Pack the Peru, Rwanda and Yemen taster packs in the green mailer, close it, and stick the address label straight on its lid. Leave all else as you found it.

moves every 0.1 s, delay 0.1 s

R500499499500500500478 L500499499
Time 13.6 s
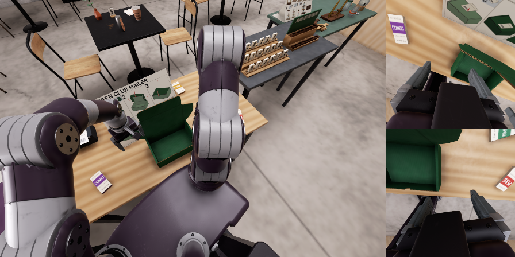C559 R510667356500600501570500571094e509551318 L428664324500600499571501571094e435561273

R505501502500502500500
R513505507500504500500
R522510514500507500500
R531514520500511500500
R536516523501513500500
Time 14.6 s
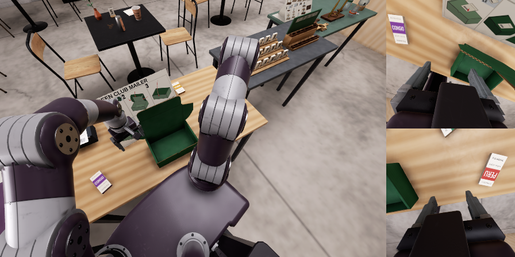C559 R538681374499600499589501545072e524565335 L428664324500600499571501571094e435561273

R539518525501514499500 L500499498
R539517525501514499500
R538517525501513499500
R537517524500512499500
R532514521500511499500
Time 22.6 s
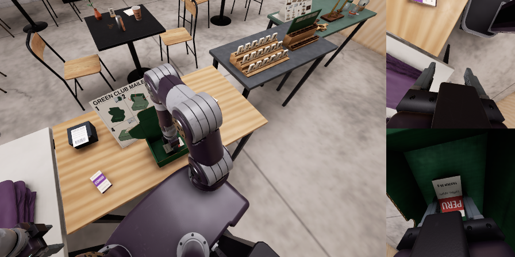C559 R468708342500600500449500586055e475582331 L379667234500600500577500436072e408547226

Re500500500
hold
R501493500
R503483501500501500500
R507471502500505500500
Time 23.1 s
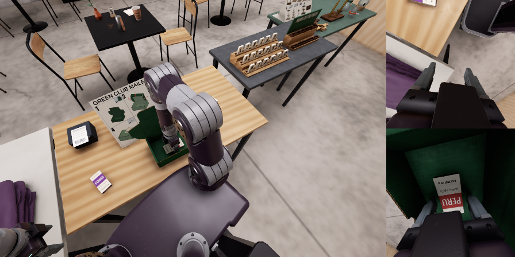C559 R468707342500600500449500586072e476581331 L379667234500600500577500436072e408547226

R512461503500510500500
R520459504500518500500
R530466504500527500500
R536476505500534499500
R538488504499537499500
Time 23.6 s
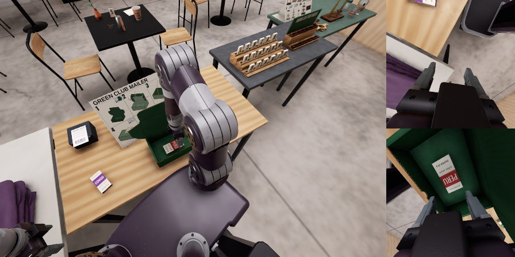C559 R477688344499600501474499597072e487565325 L379667234500600500577500436072e408547226

R538495504499538499500
R537498503500537499500
R533500502500533499500
R526500502500526499500
R517500501500517499500
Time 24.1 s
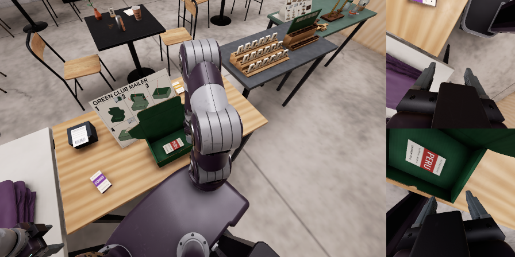C559 R497685346499600500544500590072e500561326 L379667234500600500577500436072e408547226

R508500500
hold
hold
hold
R501498500e500499498 L501498500e500498500
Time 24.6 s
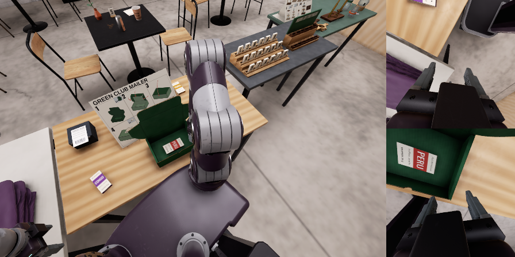C559 R500686346500600500553500585072e503562327 L379667234500600500577500436072e408547226

R501493500e500494498 L501493500e500493500
R500486499e500487499 L500487499e500487500
R500480499e500481498 L500480499e502482499
R501476499e501478496 L500476499e505479499
R501479499e501481498 L501479499e502481500
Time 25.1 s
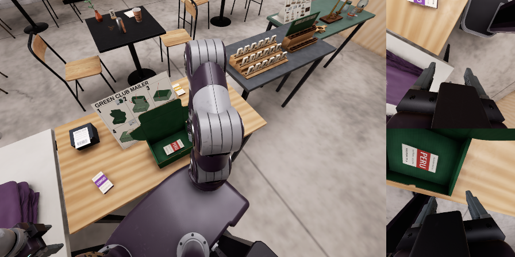C559 R500684346500600500553500585072e503562326 L379666234500600500577500436072e409547226

R500482500e500483500 L501482499e500482500
R500483500e500483501 L500483500e499483500
R500483500e500483501 L500483500e500483500
R501483499e500483500 L500483500e500483500
R501482499e500483500 L501482499e500483500
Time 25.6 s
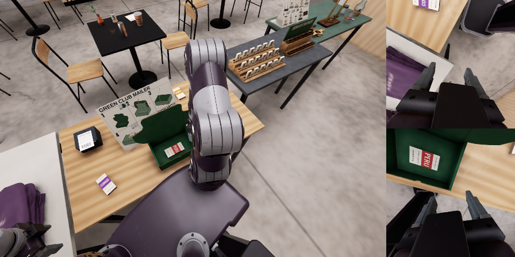C559 R500684346500600500553500585072e503560325 L379666234500600500577500436072e409546226

R501483499e500483500 L501483499e500483500
R500483500e500483500 L500483499e500483500
R500484500e500484501 L500483500e499484500
R500483499e500483500 L500483500e500483500
R500483499e500483500 L501483499e500483500
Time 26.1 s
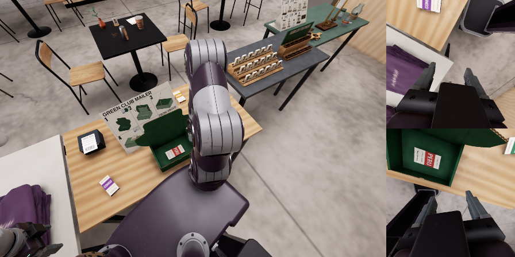C559 R500684347500600500553500585072e503561325 L379665234500600500577500436072e409547226

R501482499e500482500 L501482499e500483500
R501482500e500482500 L501482499e500482500
R501484500e500485502 L500485499e498484501
R500490499e499489504 L500490500e495488502
R500496499
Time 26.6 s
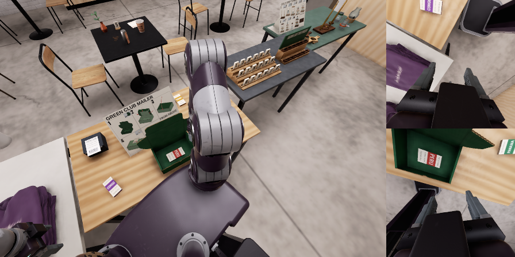C559 R500684347500600500553500585072e503562326 L379666234500600500577500436072e409547226

hold
hold
hold
hold
B501499499
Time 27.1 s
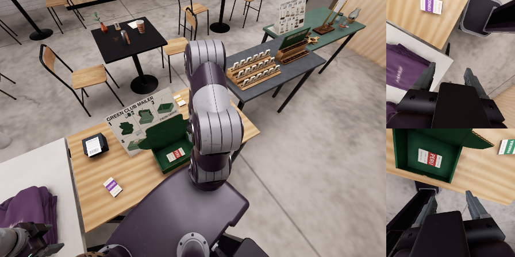C559 R500685346500600500553500585072e503562326 L379667234500600500577500436072e408547226

B506495494
B514488486
B523480477
B531473470
B537467464
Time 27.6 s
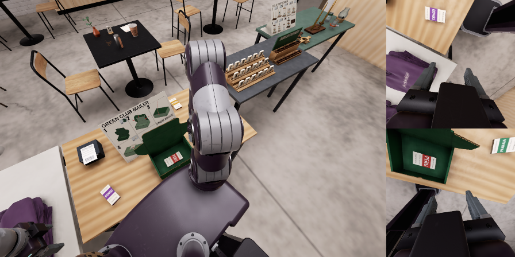C559 R500685348500600501553499585072e502562327 L379667236500600501577500436072e408547226

B542462458
B545458454
B548455451
L502499500 B548455450
B549455450
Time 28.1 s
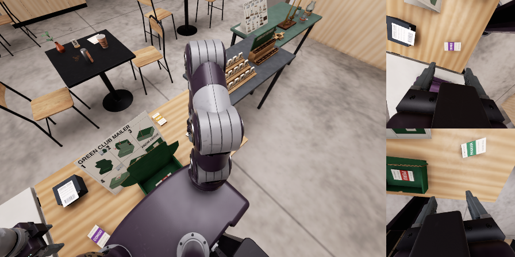C559 R501685346500600500553500585072e502562323 L379667234500600500577500436072e409547221

B547457452
B543461457
B538465461
B533470467
B526477474
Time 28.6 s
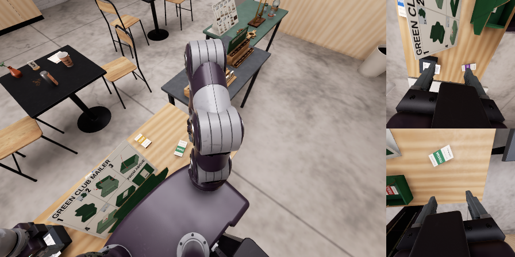C559 R501686346500600500553500585072e503561322 L380667234500600500577500436072e409546221

B518484482
B510492490
hold
hold
hold
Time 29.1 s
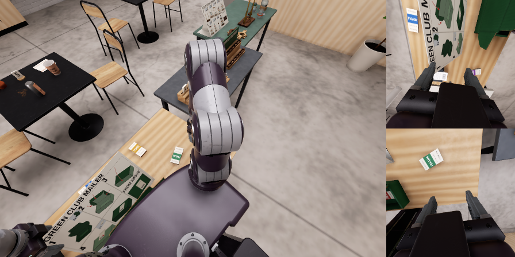C559 R501685345500600500553500585072e503561324 L379667233500600500577500436072e408546224

hold
hold
R490505502 L495500512
R477510500 L489500521
R465515500 L482500532
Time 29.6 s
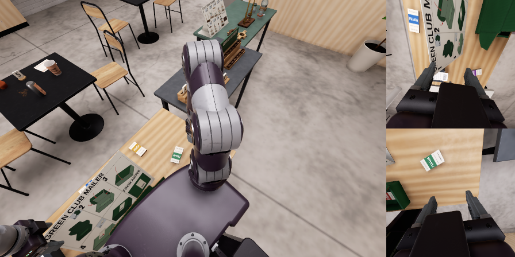C559 R497687347500600500553500585072e501562327 L377667237500600500577500436072e407547227

R458519501 L477501541
R455521502 L475501546
R452522501 L475501548
R452522501 L475501547
R452522501 L475501546
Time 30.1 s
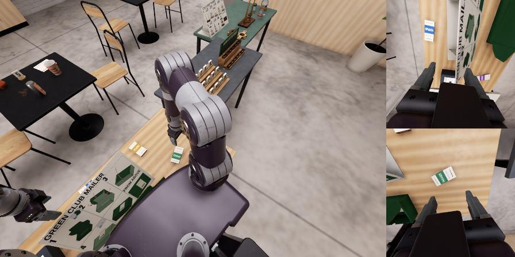C559 R474698347501600500553500585072e485572330 L365668260500600499577499436072e401553239

R452521501 L476503546
R452521501 L476508545
R451522501 L478518541
R451522501500501501500 L481530534
R451522501 L487541524
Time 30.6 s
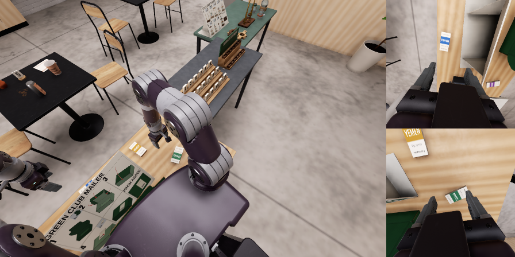C559 R447710348501600500553500585072e466586330 L352674283501600499577499436072e393566253

R452521501 L493548513
R452521501 L498551506
R452521501 L500552502
R454521502 L500552501
R456521502 L500553500
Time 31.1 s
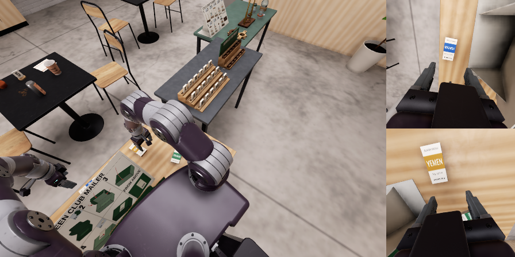C559 R424721349501600499553500585072e452604327 L349698289501600499577499436072e385588261

R462517501 L500553500
R471513501 L500551500
R485507500 L501541500
R496501500 L501529500
R500498500501500501500 L501515500
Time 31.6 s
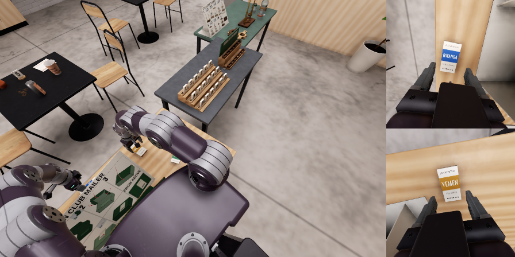C559 R407730349501600499553500585072e447621324 L349727290501600500577499436072e382612264

hold
hold
hold
R500508501 L500508500
R498517503 L500518501
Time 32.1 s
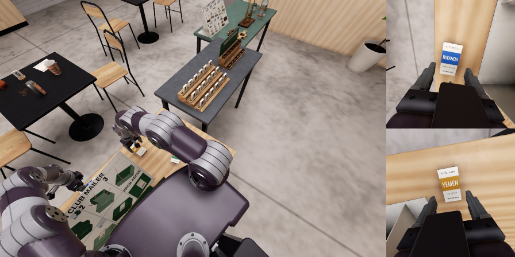C559 R406730350500600500553500585072e446621324 L348730290500600500577500436072e381616264

R497525504 L499527501
R497528504500501501500 L499530502
R499526502 L500528500
R500520500 L501521500
R501512500 L501512500
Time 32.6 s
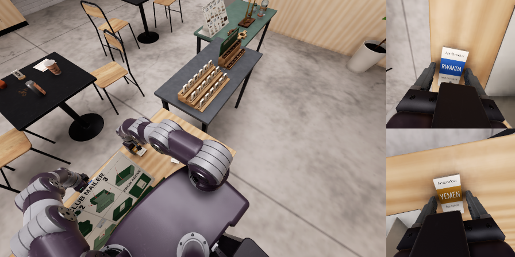C559 R404743351500600499554500584072e448637323 L348744290501600500577499436072e383632263

R501506499501500500473 L501506499500501501473
hold
R501499500 L501499500500500500500
L500500500500500500510
hold
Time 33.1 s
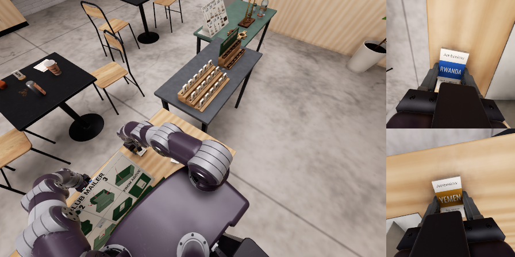C559 R404745352500600500554500584054e448643323 L347746291500600500577500436055e383636263

R501499499
L502499499
hold
R501493499500499500500 L501498499
R501483499500498501500 L501496499
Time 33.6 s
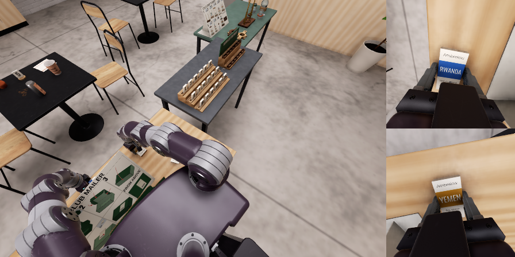C559 R404745351500600500554500584054e448642323 L348746291500600500577500436065e384636263

R503469499500495501500 L501496500500500500500
R508457499500490500500 L501497500500500500480
R516456498499480499500
R525464498499471498500
R531475498499466499500
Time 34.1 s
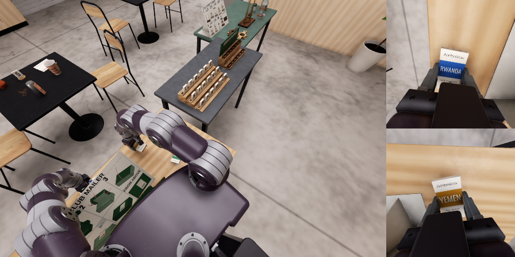C559 R409728351499600500533500595054e447620325 L348746291500600500577500436055e384635263

R533485498499464499500
R534493498499463499500 L501491500
R534497498500463499500 L501478500
R534499498500463500500 L502464500
R533500497500464500500 L503452500
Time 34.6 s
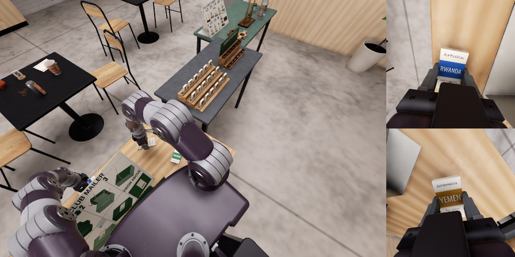C559 R426722350500600500466500594054e453605327 L348740291499600500577501436054e383630263

R529500498500469500500 L503445501
R522499498500477500500 L502444501
R513499499500486499500 L502442501
R505499499500494499500 L503444500
L502443501
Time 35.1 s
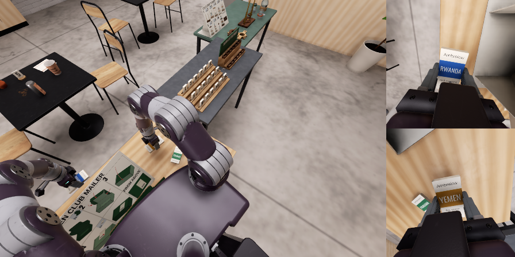C559 R437723350500600500429500570054e458602330 L348711291499600500577501436054e383602264

L502443501
L503443501
L505443501
L513446502499501499500
L523449503
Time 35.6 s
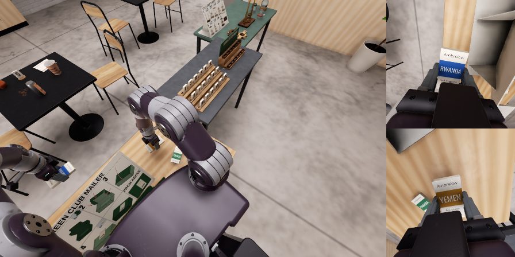C559 R437723350500600500429500570054e458602330 L349684292499600500577501436054e389578260

L534457504500502499500
L545467504500503499500
L551478504499503499500
L555485504499504499500
L549491504500504498500
